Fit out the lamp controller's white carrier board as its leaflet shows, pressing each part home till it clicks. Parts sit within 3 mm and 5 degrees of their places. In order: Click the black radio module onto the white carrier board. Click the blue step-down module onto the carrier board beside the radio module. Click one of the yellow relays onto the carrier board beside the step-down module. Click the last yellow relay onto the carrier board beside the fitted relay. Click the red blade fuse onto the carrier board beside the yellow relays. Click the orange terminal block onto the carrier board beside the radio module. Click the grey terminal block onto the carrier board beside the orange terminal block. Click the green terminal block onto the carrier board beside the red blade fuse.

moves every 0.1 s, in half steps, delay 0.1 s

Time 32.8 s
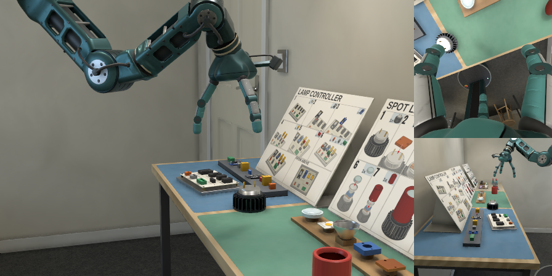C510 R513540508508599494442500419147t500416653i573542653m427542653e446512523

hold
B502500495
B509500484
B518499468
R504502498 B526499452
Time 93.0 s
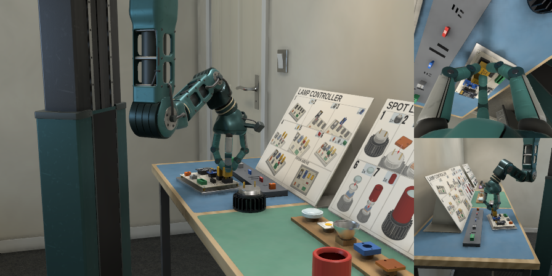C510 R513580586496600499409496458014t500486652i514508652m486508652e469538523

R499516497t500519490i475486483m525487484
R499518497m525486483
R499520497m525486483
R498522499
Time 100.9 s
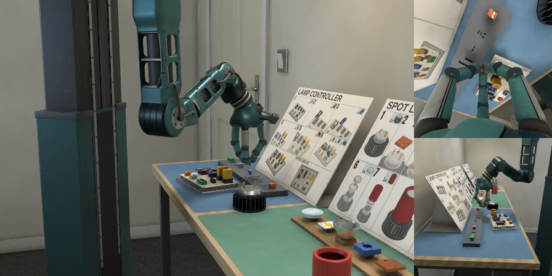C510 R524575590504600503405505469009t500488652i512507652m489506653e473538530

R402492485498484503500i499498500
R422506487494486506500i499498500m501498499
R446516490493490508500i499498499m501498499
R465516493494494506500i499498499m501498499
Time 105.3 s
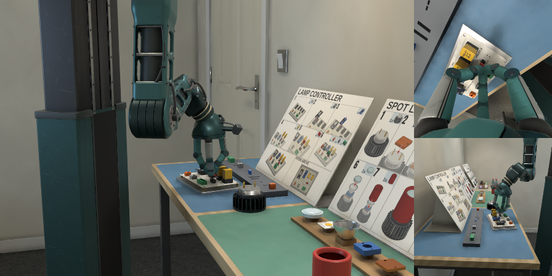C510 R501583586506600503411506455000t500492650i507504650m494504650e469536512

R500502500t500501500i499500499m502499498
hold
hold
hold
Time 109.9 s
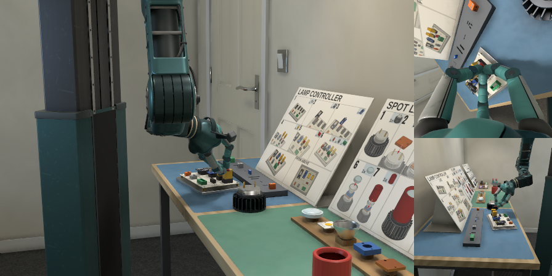C510 R508579576539580546416551482001t500491651i508505650m493504650e478524483

R500500496533534539500
R499500497534534538500
R499500497534536538500
R499500497532536537500
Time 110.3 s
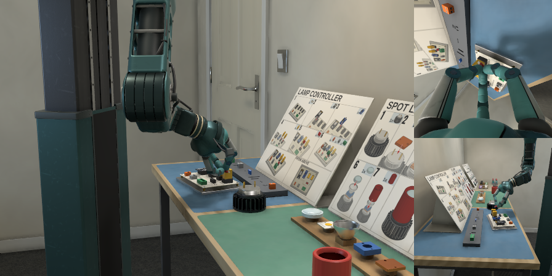C510 R508578575530577556405529511001t500491651i508505650m493504650e470523481

R499500497530538536500
R498502496530538536500
R497502498531540534500
R498502496529542533500
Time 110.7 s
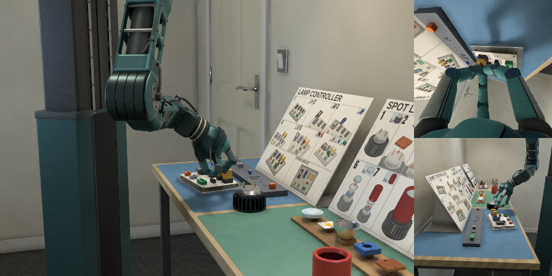C510 R507578575527571565409497541001t500491651i508505650m493504650e463522481

R497502498529542533500
R497502498529542533500
R496500500528544532500
R495500501526546531500
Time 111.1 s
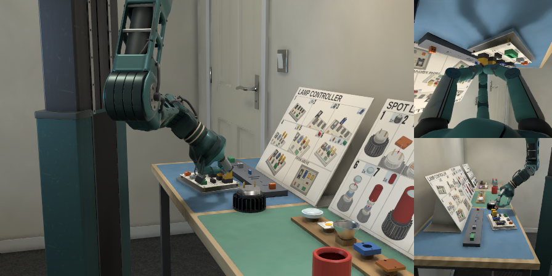C510 R507579574533563571431465563001t500491651i508505650m493504650e463522482

R494502503524546530500
R495502504523546529500
R494502506523548529500
R493500505523550529500
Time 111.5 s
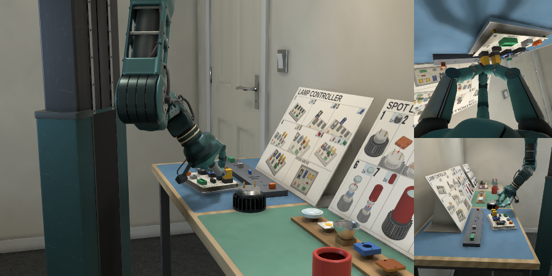C510 R506579575544558568465441573001t500491651i508505650m493504650e467524483

R492500507521550528500
R493500508518552529500
R494500510518552529500
R493500512516552528500
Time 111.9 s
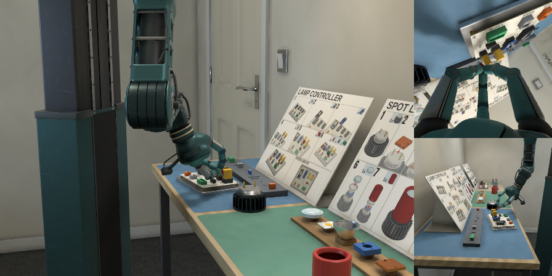C510 R505579576556560558507427568001t500491651i508505650m493504650e471527488

R494500515512552528500
R494500519509552528500
R491500525508548526500
R490500526508544523500
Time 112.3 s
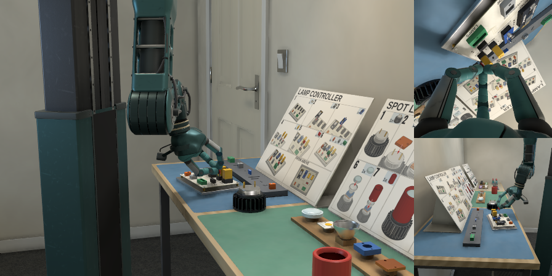C510 R503579580562568538549428549001t500491651i508505650m493504650e470533501

R492500526505534519500
R493502524503526515500
R494504519501516510500
R494504515500508504500
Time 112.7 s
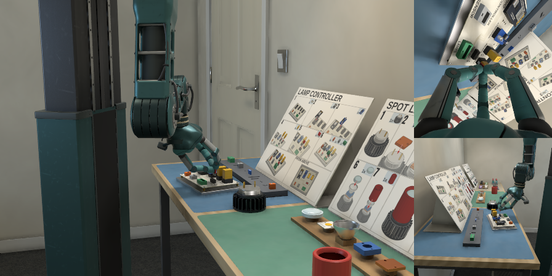C510 R501580584561574528565433536001t500491651i508505650m493504650e470535509

R497504510
R499504506
hold
hold
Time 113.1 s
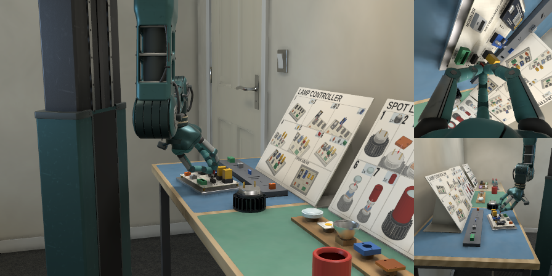C510 R500581586561575526566434535001t500491651i508505650m493504650e471536512

hold
R500502500
hold
R500504500
R500506500
R500506500
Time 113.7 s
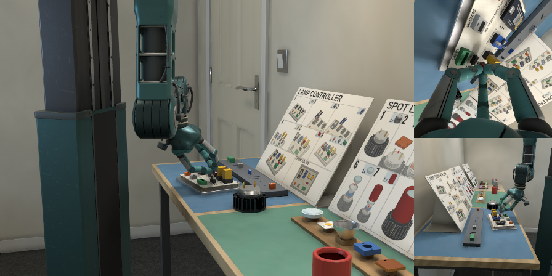C510 R500581586561575527566434535001t500491651i508505650m493504650e471536512

R500504500
R500504500
hold
hold
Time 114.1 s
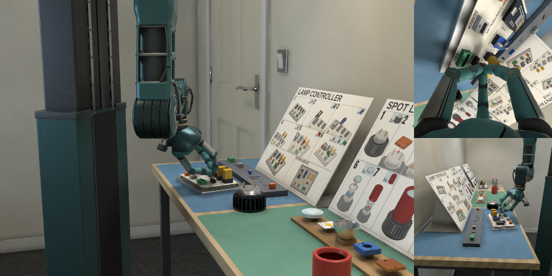C510 R500582586561575527566434535001t500491651i508505650m493504650e471536512

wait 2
R503502499
hold
R500502500
R498502499
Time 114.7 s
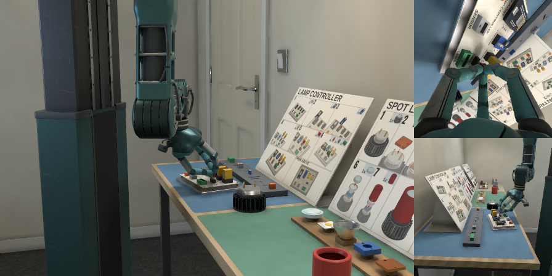C510 R501582586561575527566433535001t500491651i508505650m493504650e470536512

R500504500
hold
hold
hold
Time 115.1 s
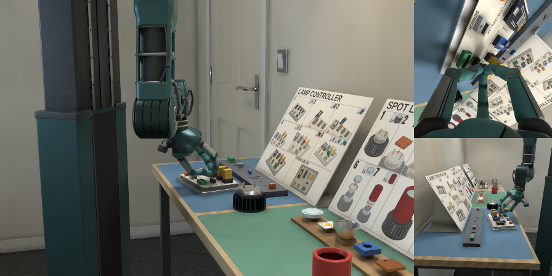C510 R501583586561575527566433535001t500491651i508505650m493504650e471536512

R500502500
R500504500
R500506500
R500508500
R500508500
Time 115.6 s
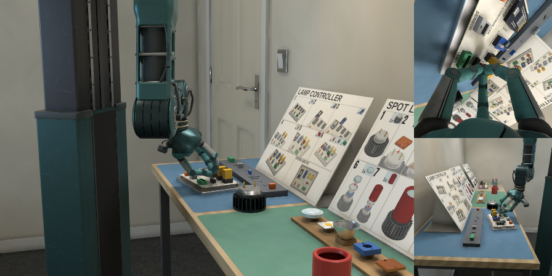C510 R501583586561574527566433535001t500491651i508505650m493504650e471536512

R501508498
R501510498
hold
hold
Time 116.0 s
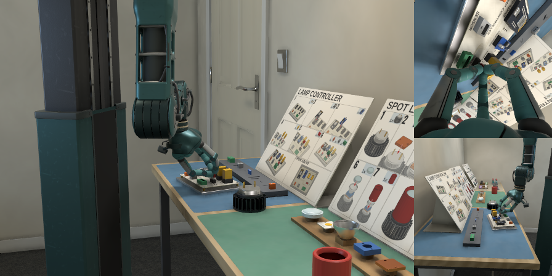C510 R501583586561574527566433534001t500491651i508505650m493504650e470536511

R499510497
R499512497
R499514497
R499516497
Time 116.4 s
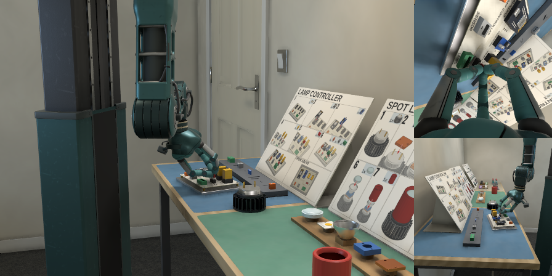C510 R501584586562574527566433534001t500491651i508505650m492504650e471536511

R499516497
R499516497
R499518497
hold
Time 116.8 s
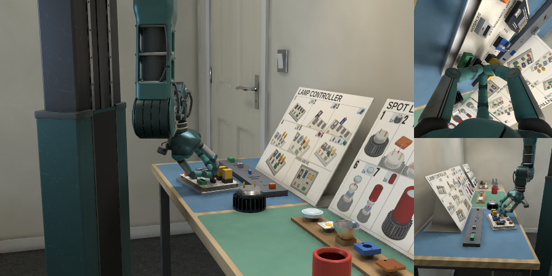C510 R500584586562574527565432534001t500491651i508505650m492504650e471536511

R499518497
hold
hold
R501510498
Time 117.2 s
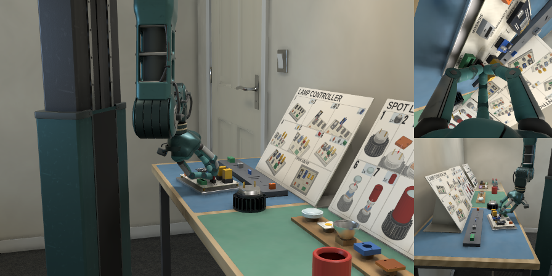C510 R500585586562574527566433534001t500491651i508505650m492504650e471536511

R500506500
R500504500
R498500499
R498498499
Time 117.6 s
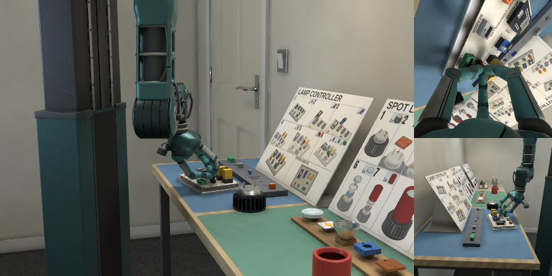C510 R500585586561574527566433535001t500491651i508505650m492504650e471536511

R497496498
R495490497t500503499m504498498
R493484496
R491480495t500500499i500500499m501499499
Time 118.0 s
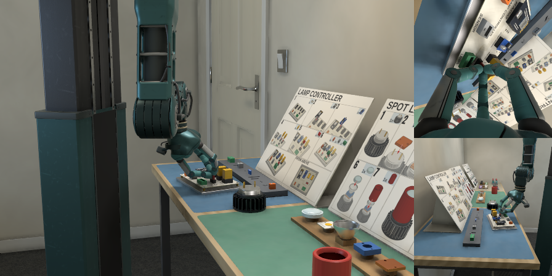C510 R500584586561575527566434535001t500491651i508505650m493504650e471536511

R491478495t500493501i505503502m495503502
R492478498t500490501i508505502m491505502
R496482500t500491501i507504502m491505502
R497486501t500495501
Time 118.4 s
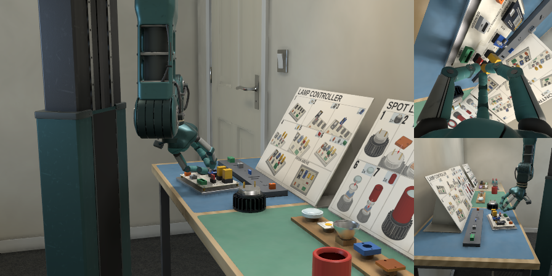C510 R498579585561575527566434535014t500484652i514508652m487507652e471536511

R498492499
R498496499
R500498500
hold
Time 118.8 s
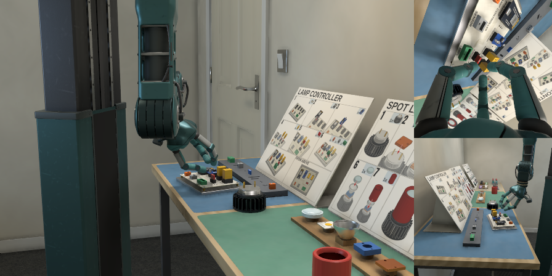C510 R498577585561575527566434535021t500480653i516509652m483510653e472536511

hold
R504496500501492498500
R510492499500482496500
R515492497499470490500
R521492496496460486500
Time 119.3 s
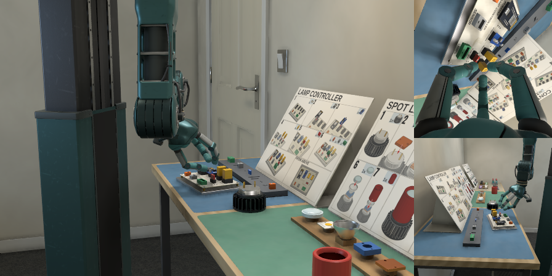C510 R499576585560573532561432540021t500480653i516509652m483510653e471535508

R529490494491450483500
R533490491488444481500
R535492490484444479500
R535494490481444480500
